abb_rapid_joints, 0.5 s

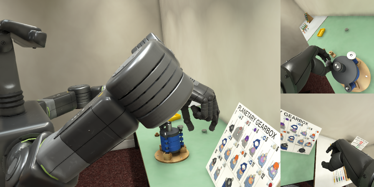R joints 143 45 -112 116 -88 102 -74, 415 -240 352, 0 0 -100, 70 -71 0, 21, tips 15 22 124, 15 72 126, 6 44 74, -10 40 66, -22 39 59. L joints 89 41 -88 77 50 -88 88, 615 339 138, 0 0 -100, -62 -79 0, 17, tips 17 -31 124, 24 -62 125, 5 -63 125, -10 -43 56, -22 -42 51. Torso joints 293. Base. Camera 1 -808 628, 40 88 -24, 89 -44 -12
T_ROB_R: MoveAbsJ [142.6,44.9,-111.9,116.1,-88.1,101.6,-74.0], vmax, fine, tool0;
T_ROB_R: g_MoveTo 21.4;
T_ROB_R: Set_thumb [14.9,21.6,124.5];
T_ROB_R: Set_index [15.3,72.4,125.6];
T_ROB_R: Set_middle [5.9,43.7,73.7];
T_ROB_R: Set_ring [-9.8,40.1,65.7];
T_ROB_R: Set_little [-21.7,39.4,59.3];
T_ROB_L: MoveAbsJ [89.0,41.3,-87.8,76.8,50.5,-88.1,88.1], vmax, fine, tool0;
T_ROB_L: g_MoveTo 16.7;
T_ROB_L: Set_thumb [17.1,-30.6,124.2];
T_ROB_L: Set_index [24.2,-61.9,124.9];
T_ROB_L: Set_middle [5.2,-62.7,125.0];
T_ROB_L: Set_ring [-10.0,-43.3,55.8];
T_ROB_L: Set_little [-21.8,-41.7,50.9];
Set_torso [292.8];
Set_base [0.0,0.0,0.0];

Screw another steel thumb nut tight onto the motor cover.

T_ROB_R: Set_thumb [15.0,21.4,124.5];
T_ROB_R: Set_index [15.1,71.4,125.6];
T_ROB_R: Set_middle [5.8,43.9,74.0];
T_ROB_R: Set_ring [-9.9,40.1,65.7];
T_ROB_R: Set_little [-21.4,38.7,58.6];
T_ROB_L: MoveAbsJ [88.7,43.2,-87.5,78.6,50.8,-84.4,83.1], vmax, fine, tool0;
T_ROB_L: g_MoveTo 1.6;
T_ROB_L: Set_thumb [13.4,-55.6,114.2];
T_ROB_L: Set_index [22.0,-50.7,120.9];
T_ROB_L: Set_middle [6.0,-50.8,119.9];
T_ROB_L: Set_ring [-10.4,-42.9,55.7];
T_ROB_L: Set_little [-21.4,-41.7,50.8];
